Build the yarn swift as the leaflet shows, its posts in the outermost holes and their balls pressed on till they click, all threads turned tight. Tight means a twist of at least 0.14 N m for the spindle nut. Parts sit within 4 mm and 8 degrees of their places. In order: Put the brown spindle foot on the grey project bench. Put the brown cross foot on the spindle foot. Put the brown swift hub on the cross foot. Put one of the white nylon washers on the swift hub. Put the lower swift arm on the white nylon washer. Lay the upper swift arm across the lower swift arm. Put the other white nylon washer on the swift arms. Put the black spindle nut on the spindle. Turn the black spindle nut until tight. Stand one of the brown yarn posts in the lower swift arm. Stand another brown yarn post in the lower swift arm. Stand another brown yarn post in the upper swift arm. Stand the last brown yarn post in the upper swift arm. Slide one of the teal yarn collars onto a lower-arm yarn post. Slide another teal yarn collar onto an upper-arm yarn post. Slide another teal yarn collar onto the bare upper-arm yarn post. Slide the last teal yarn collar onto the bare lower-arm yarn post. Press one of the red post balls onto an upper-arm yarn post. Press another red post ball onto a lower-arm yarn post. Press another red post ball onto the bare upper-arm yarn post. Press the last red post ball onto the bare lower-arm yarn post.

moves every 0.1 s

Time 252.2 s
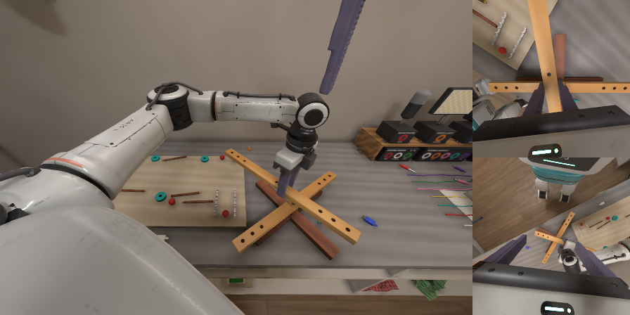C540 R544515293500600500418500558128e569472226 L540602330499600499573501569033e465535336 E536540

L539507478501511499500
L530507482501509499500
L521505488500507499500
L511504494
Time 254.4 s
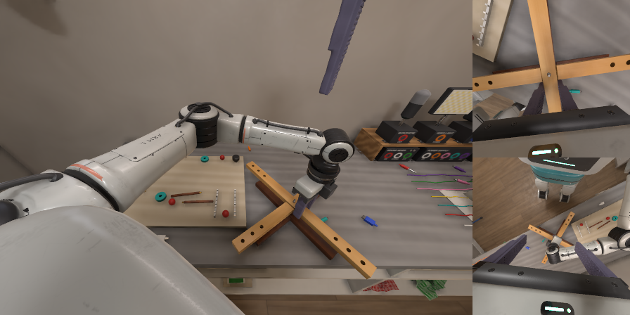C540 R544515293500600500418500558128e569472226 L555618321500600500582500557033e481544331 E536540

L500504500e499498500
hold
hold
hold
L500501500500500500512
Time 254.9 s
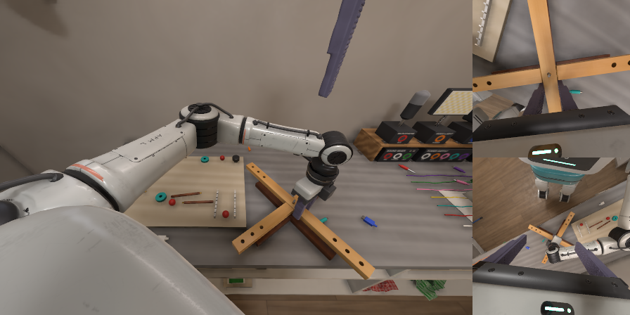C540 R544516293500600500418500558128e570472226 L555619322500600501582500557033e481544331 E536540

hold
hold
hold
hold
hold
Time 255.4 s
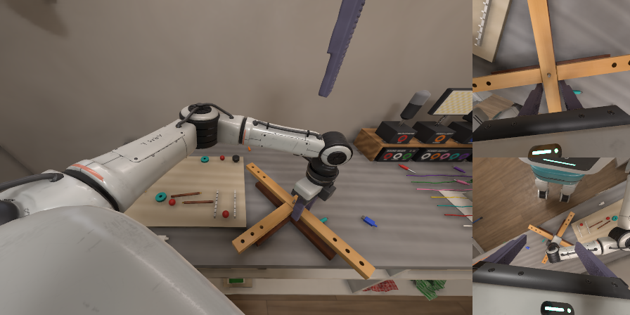C540 R544516293500600500418500558128e570472226 L555619322500600501582500557045e481544331 E536540

L500497500
L500487500
L498477501
L486472505
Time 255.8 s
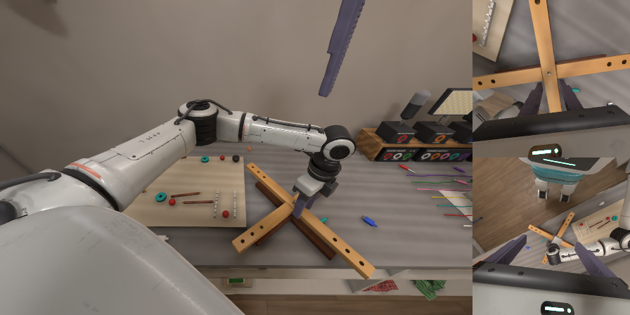C540 R544516293500600500418500558128e570472226 L554614322500600501582500557045e480541332 E536540

L474473510
L461480514
L454487516e453493512
L451491518e450494509
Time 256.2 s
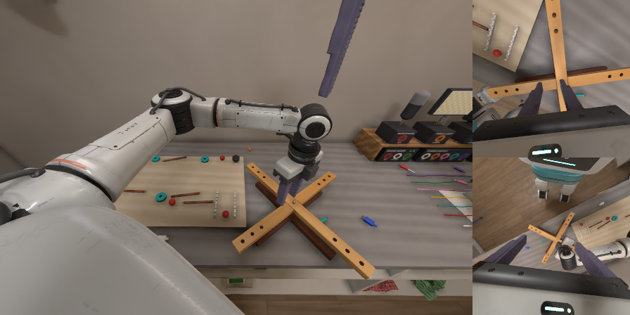C540 R544516293500600500418500558128e570472226 L541605326500600501582499557045e464537337 E536540

L450492518e451494505
L449494518
L450494518
L450494518
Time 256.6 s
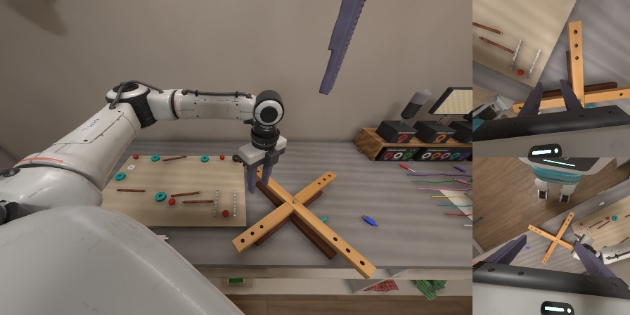C540 R544515293500600500418500558128e569472226 L516601335501600501582499557045e441535338 E536540

L450495518
L450497518499499501500e455497488
L450498518
L450498518
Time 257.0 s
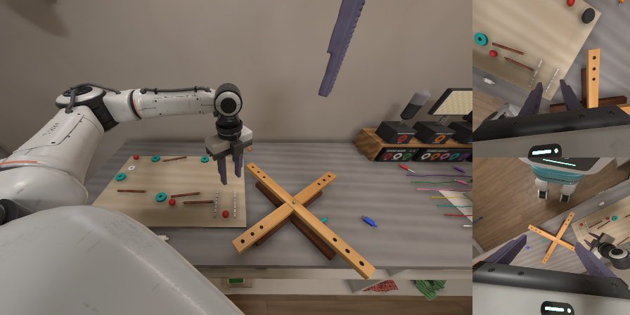C540 R544516293500600500418500558128e570472226 L494600343500600500581500558045e420536332 E536540

L449499518
L450500518
L450501518
L450502518
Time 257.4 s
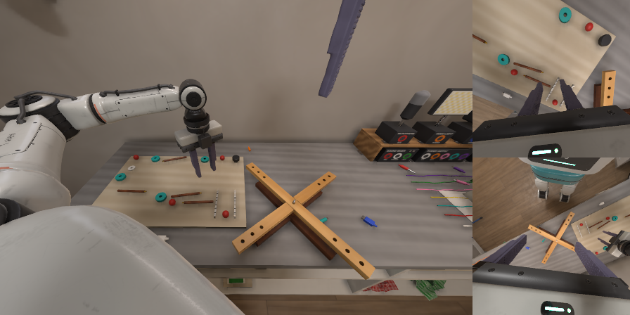C540 R544516293500600500418500558128e570472226 L474600350500600500582500558045e402537322 E536540

L450503518
L450503518
L450503519501499501500
L450504519
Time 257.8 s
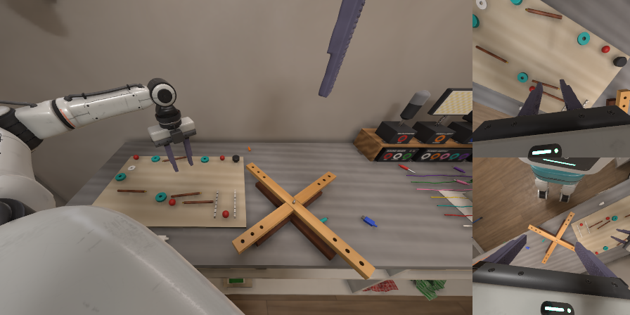C540 R544516293500600500418500558128e570472226 L449601359500600500581500558045e391538312 E536540

L450506518
L450507518
L450508518
L451508518
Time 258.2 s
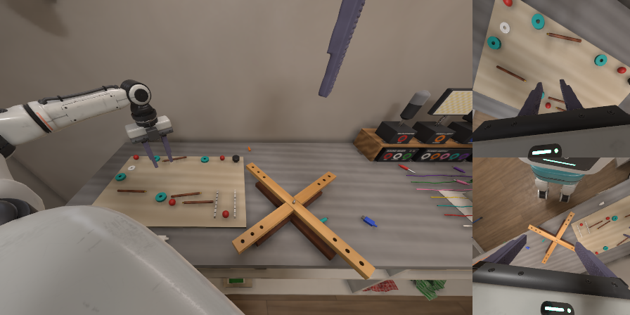C540 R544516293500600500418500558128e570472226 L430604366500600500581500559045e385537304 E536540

L451509518
L451510518e496503496
L451511517e499503499
L451511518500499500500e502501503
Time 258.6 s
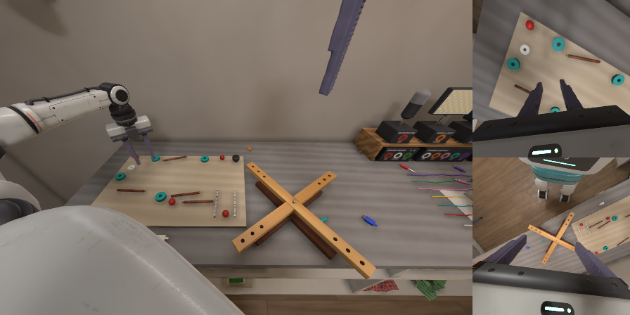C540 R544515293500600500418500558128e569472226 L405608375500600500581500559045e384537303 E536540

L451512518e505500507
L453513517
L457512517501500501500
L466509514
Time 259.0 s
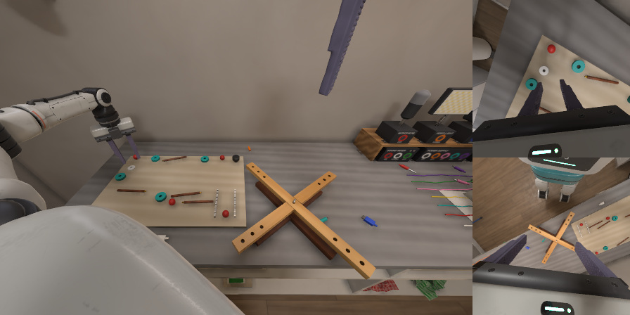C540 R544516293500600500418500558128e570472226 L384613382500600500580500559045e388538308 E536540

L476507509
L488506504
L497506501
L501504500
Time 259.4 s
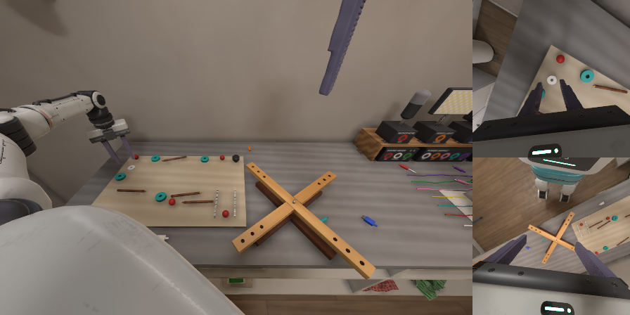C540 R544516293500600500418500558128e570472226 L378616384500600500580500559045e390539311 E536540

hold
hold
L500500500
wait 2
L501509500
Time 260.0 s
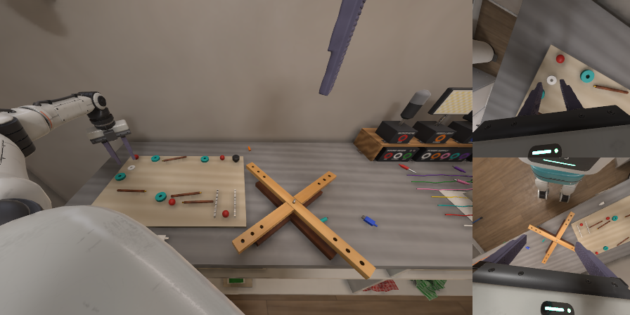C540 R544516293500600500418500558128e570472226 L378617384500600500580500559045e390539310 E536540

L501518500
L501522500
L500521501
L500516501
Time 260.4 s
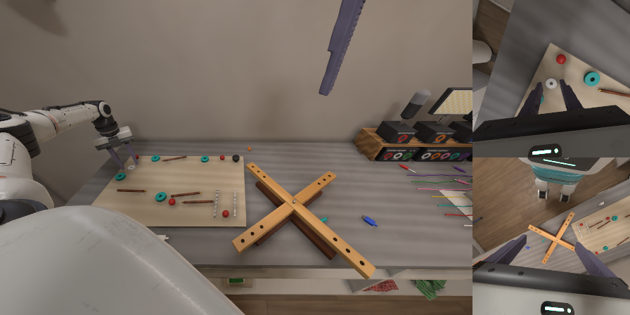C540 R544516293500600500418500558128e570472226 L378625384500600500580500559045e392540312 E536540

L500511500
hold
L500501500
L500500500500500500460
L500500500500500500460
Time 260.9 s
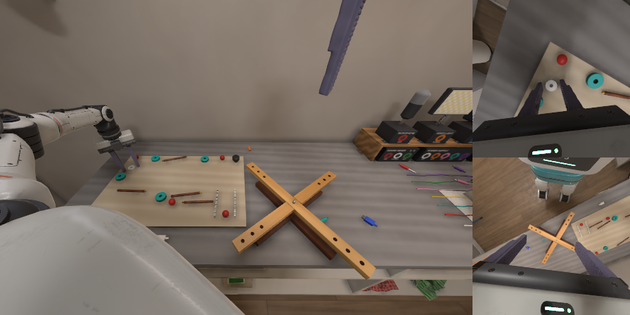C540 R544516293500600500418500558128e570472226 L378628384500600500580500559045e392541313 E536540

L500500500500500500460
hold
L500500500500500500469
hold
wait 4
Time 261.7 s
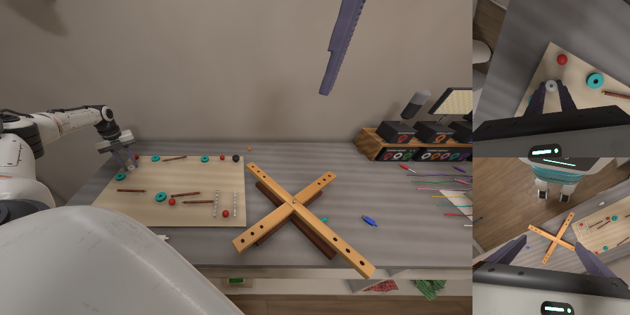C540 R544516293500600500418500558128e570472226 L378628384500600500580500559031e392541313 E536540

L501489500
L505479499
L522481492
L540490487
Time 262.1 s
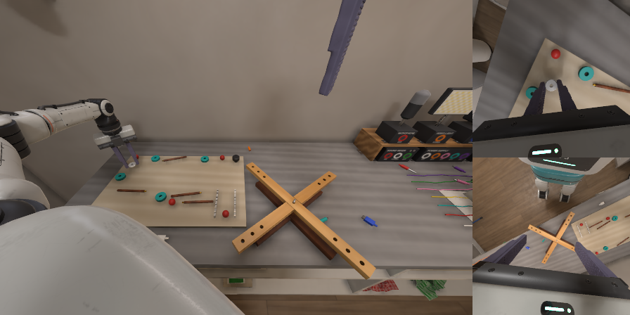C540 R544516293500600500418500558128e570472226 L385621382499600501580500559031e389539309 E536540

L548494484
L550495483
L550496483
L551496484
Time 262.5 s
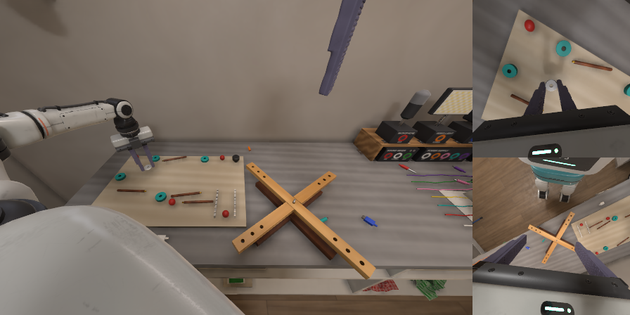C540 R544516293500600500418500558128e569472226 L407619375499600501580500559031e385537304 E536540

L551496483
L551496483499501499500
L550495483
L551495484
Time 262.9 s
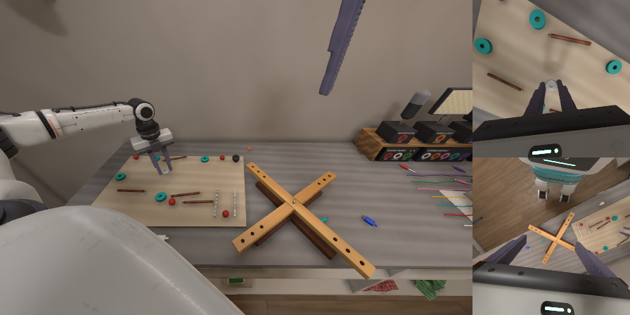C540 R544516293500600500418500558128e569472226 L427617369499600500581500559031e387538306 E536540

L551496484
L550496484
L550495484
L550495484
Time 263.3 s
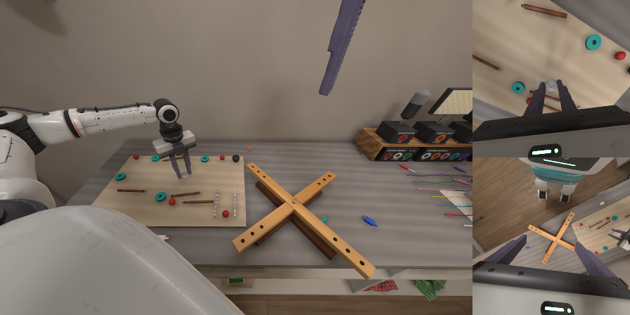C540 R544516293500600500418500558128e570472226 L452615361499600500581500559031e392540313 E536540

L550495484e521502522
L550495483e525499523
L550495484
L550496483
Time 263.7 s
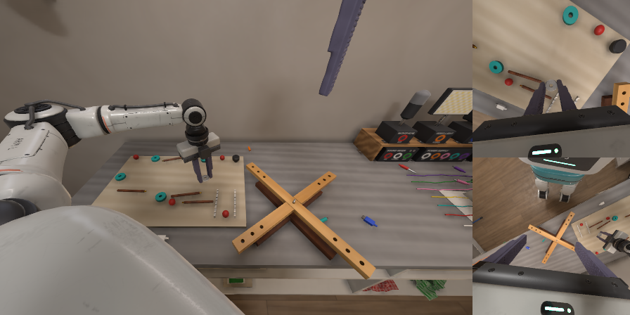C540 R544516293500600500418500558128e570472226 L474613354499600500581500559031e403541323 E536540

L550496484
L550495484500501500500
L551495484
L550496484
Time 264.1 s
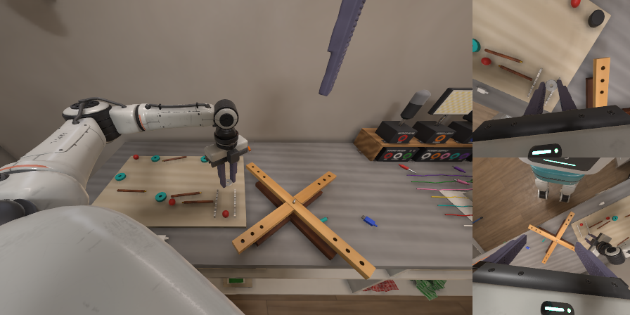C540 R544516293500600500418500558128e569472226 L496611346499600500581501558031e421542332 E536540

L550496484e544499514
L550495484500500499500e545497511
L550495484e548498508
L551495483
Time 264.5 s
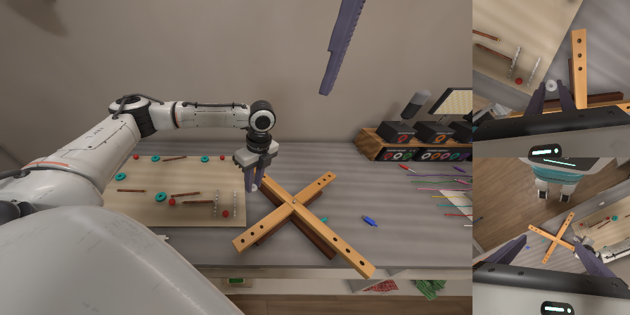C540 R544516293500600500418500558128e569472226 L519609339499600500581501558031e441542338 E536540

L550495484
L550495484
L549495484500501499500
L545495486
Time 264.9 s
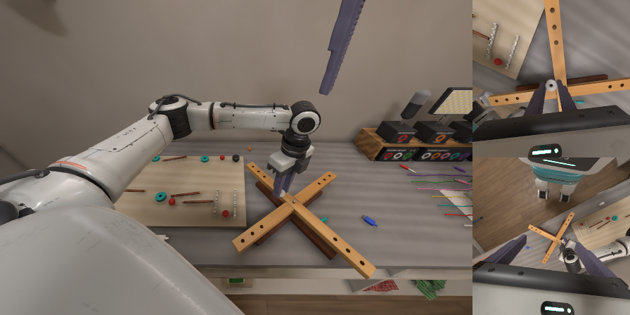C540 R544515293500600500418500558128e569472226 L541606332499600500582501558031e464542337 E536540

L536497489
L525499492
L513501495
L504503498
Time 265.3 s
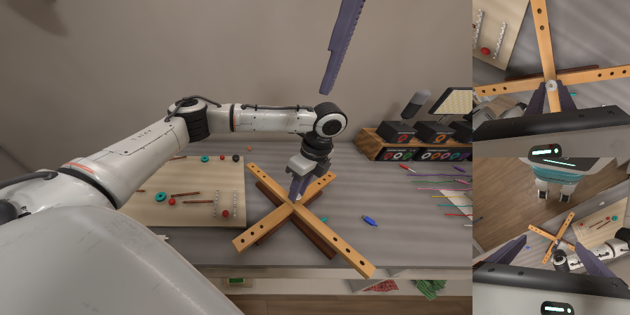C540 R544515293500600500418500558128e569472226 L550606329500600500582500557031e475542334 E536540

L500504499e501499500
L500504499e501498500
hold
L500502500
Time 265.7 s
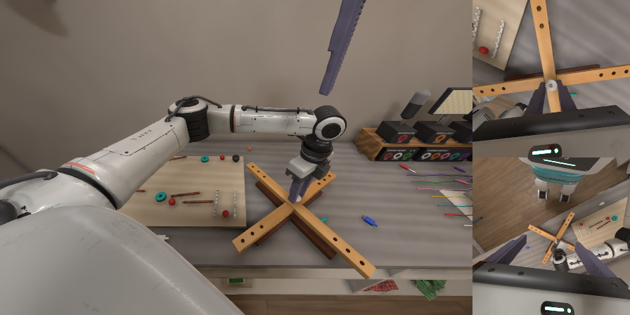C540 R544516293500600500418500558128e569472226 L550608329500600500582500557031e475542334 E536540

L500501500
hold
hold
L500504499
L499508499
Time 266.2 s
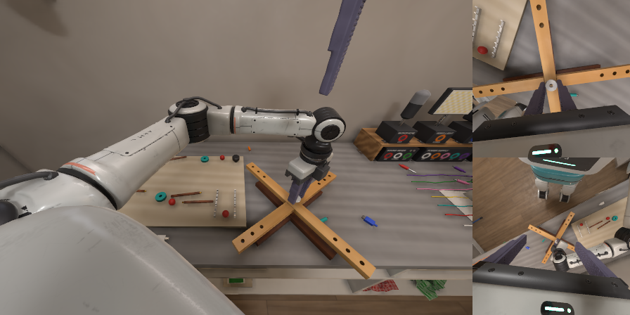C540 R544516293500600500418500558128e570472226 L550609328500600500582500557031e475542334 E536540

L499510499
L500510500
L500509500
L500508500
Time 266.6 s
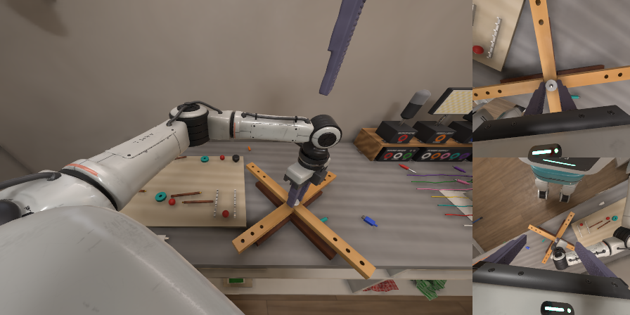C540 R544516293500600500418500558128e569472226 L550613328500600500582500557031e475544334 E536540

L500505500
hold
hold
L500501500500500500513
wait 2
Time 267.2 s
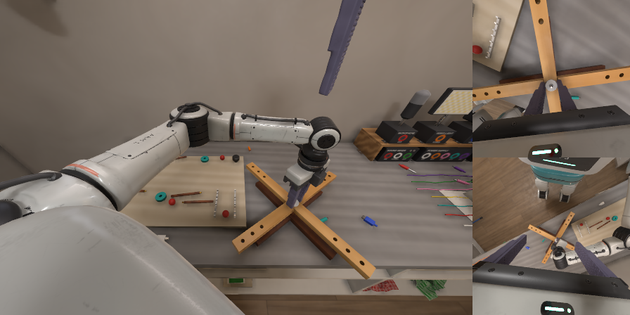C540 R544516293500600500418500558128e570472226 L550614328500600500582500557031e475545334 E536540

hold
hold
hold
L498497503500498500500
L494490509500495500500
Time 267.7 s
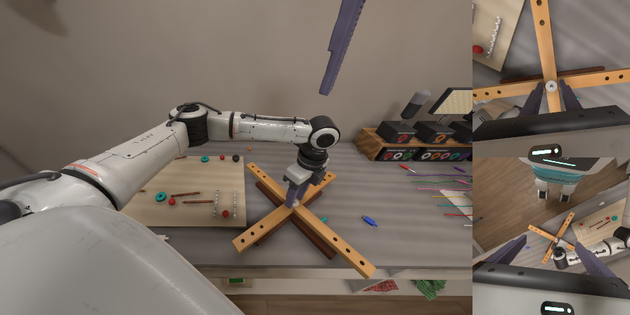C540 R544516293500600500418500558128e569472226 L549613329500600500580500559044e475545334 E536540

L488484517500490500500
L482483524500485500500
L479484530500483500506
L478486532500482500500
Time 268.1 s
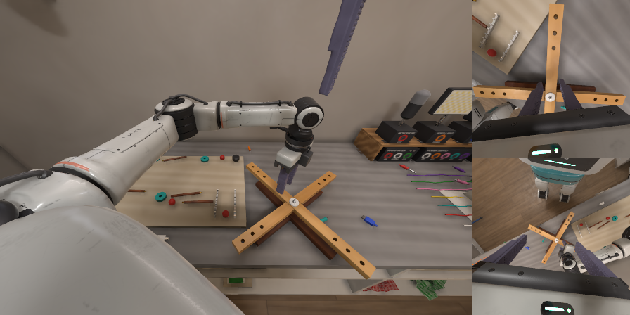C540 R544516293500600500418500558128e570472226 L542607339500600500568500574044e467542336 E536540

L477488531500481500500e480490505
L477490531500481501500
L477491532500481501500
L477494532500481500500
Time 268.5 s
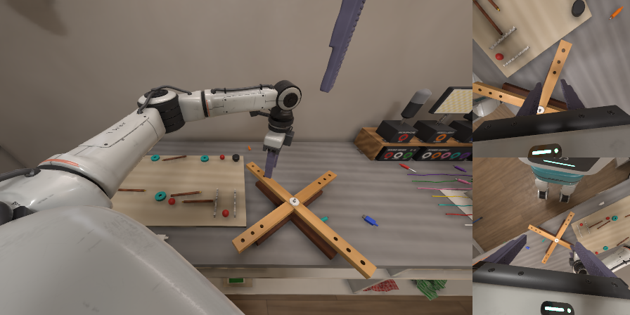C540 R544515293500600500418500558128e569472226 L531601354500600500540501592050e459538338 E536540

L478497532501482500500
L478500532501482500500
L477502532500481500500
L477504532500481500500
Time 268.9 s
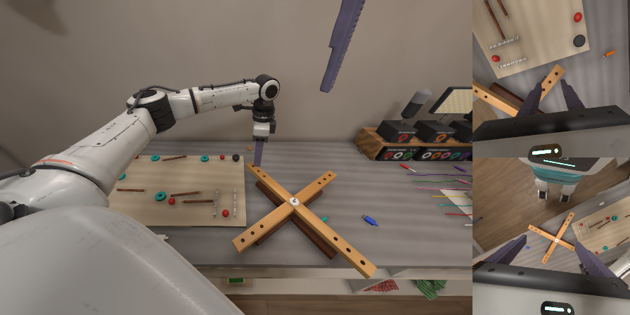C540 R544515293500600500418500558128e569472226 L521601369500600500512500599050e453538338 E536540

L477506531501481500500
L477508531501481501500e494499500
L478510532500482500500
L478513532500482500500
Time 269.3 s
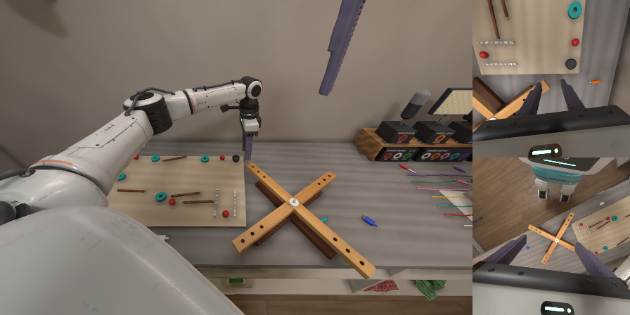C540 R544516292500600500418500558128e570472226 L512605381500600500487500599050e450540338 E536540

L477516531501481500500
L479516530501482500500
L481515526501485500500
L487511520501489500500
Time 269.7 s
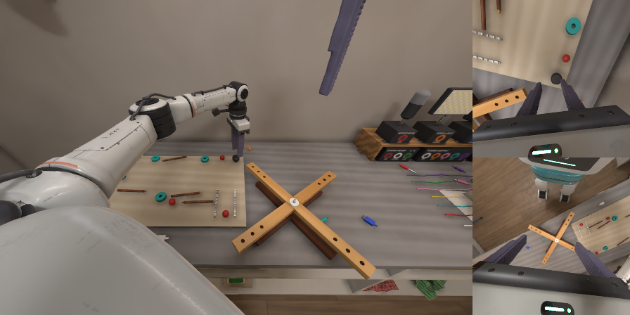C540 R544516293500600500418500558128e570472226 L502612395500600500459500591050e452543338 E536540

L492508512501493501500
L498506505
L501505502
L501503501500500500500
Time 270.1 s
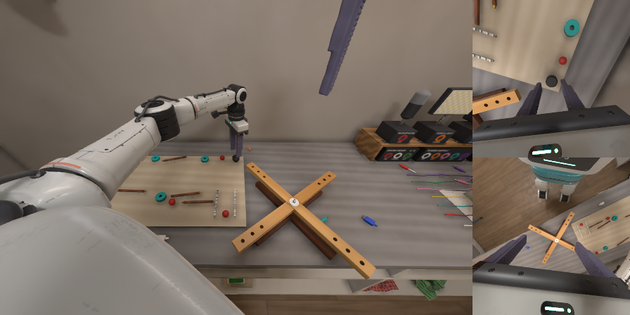C540 R544516293500600500418500558128e570472226 L501615397499600500456499590050e454544338 E536540

hold
hold
L500502500500497500500
L500505501500493500500
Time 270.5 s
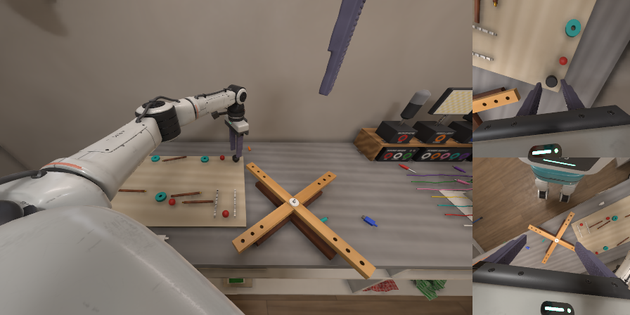C540 R544516293500600500418500558128e570472226 L501616397499600500452500588050e455544338 E536540

L500508501500491499500
L500510501500490499500
L500515501500492500500
L500519500500495500500
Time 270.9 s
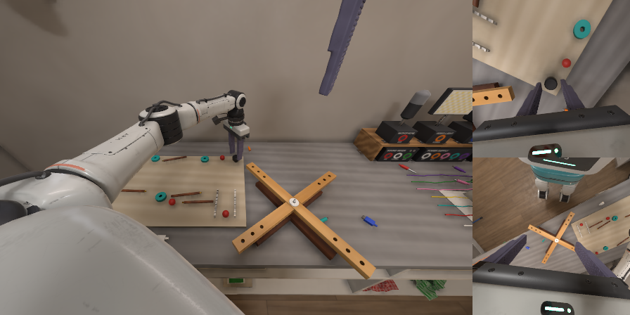C540 R544516293500600500418500558128e570472226 L501621398500600500442500581050e456547337 E536540

L500518500
L500513500
hold
L500501500
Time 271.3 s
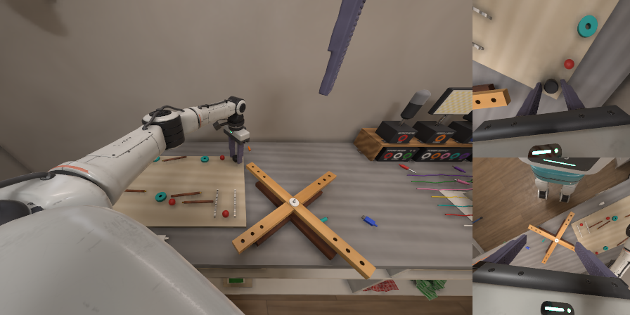C540 R544516293500600500418500558128e569472226 L501626397500600500441500581050e457550337 E536540

L499500501500500500460
L499500500500500500460
L500500500500500500460
hold
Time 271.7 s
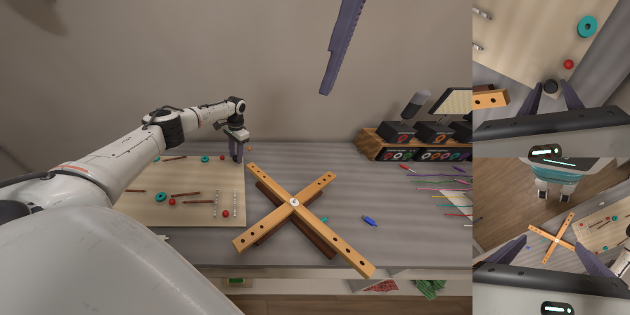C540 R544516293500600500418500558128e570472226 L501626398500600500441500580039e457550337 E536540

hold
L500500500500500500466
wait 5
L500489500
L502478498500498500500e493487501
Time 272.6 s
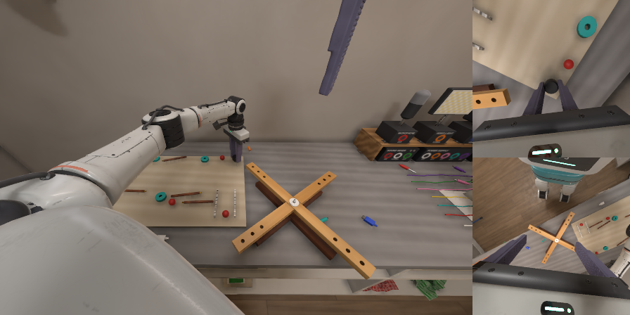C540 R544516293500600500418500558128e570472226 L501624397500600500441500580034e456549337 E536540

L508474488500493500500e489484503
L515475478500487500500e487489502
L518477473500483500500e490493502
L520478472499482500500e494492500
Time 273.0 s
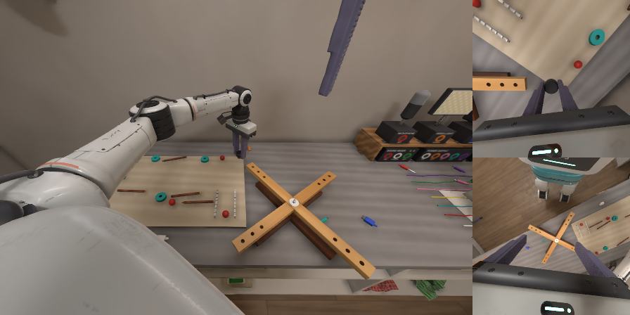C540 R544516293500600500418500558128e570472226 L506613390500600501427499569034e451544338 E536540

L520480471499482500500e499493501
L520482471499482500500e499492500
L520484472499482500500
L520486472499482500500
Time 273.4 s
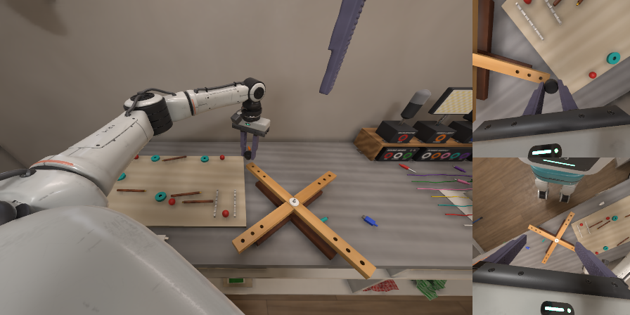C540 R544515293500600500418500558128e569472226 L515605377500600501411499546034e451540338 E536540

L520487472499482499500
L520489472500482500500
L520491472500482500500
L520493472499482500500
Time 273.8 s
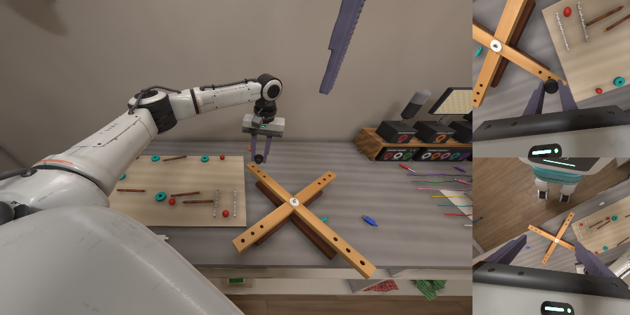C540 R544515293500600500418500558128e569472226 L524600365500600501402500521034e454539338 E536540

L520495472499483499500
L519496473500483500500
L519497472500482500500e514496499
L520499472500482500500
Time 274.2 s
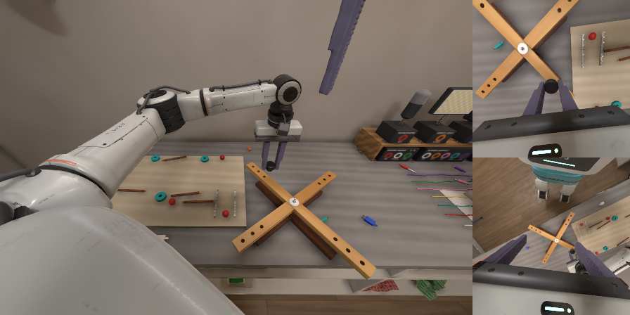C540 R544515293500600500418500558128e569472226 L532598354500600501400500497034e459538338 E536540

L520501472499482500500
L520503472499482499500
L520504472500482499500
L519506472500482500500
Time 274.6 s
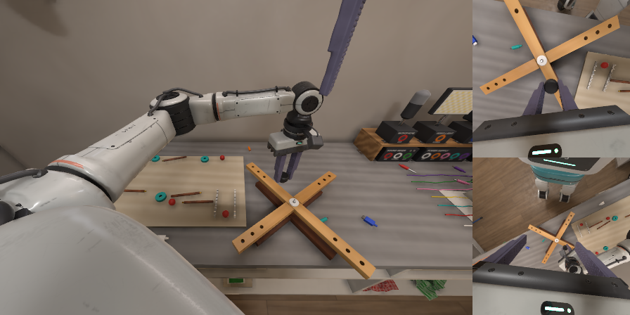C540 R544516293500600500418500558128e570472226 L542599340500600500406500467034e467539336 E536540

L519507473500483500500
L518508476500484500500
L514507481499488499500
L509505486499492499500e509501497
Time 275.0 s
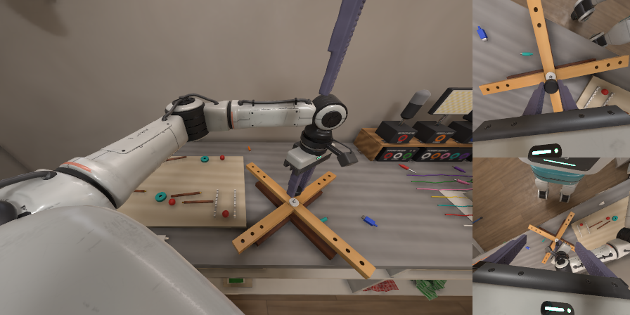C540 R544516293500600500418500558128e569472226 L549602329500600500416500446034e474541334 E536540

Re500500500 L504505494500495500500e504499499
L501505499
L500504501
L500502501
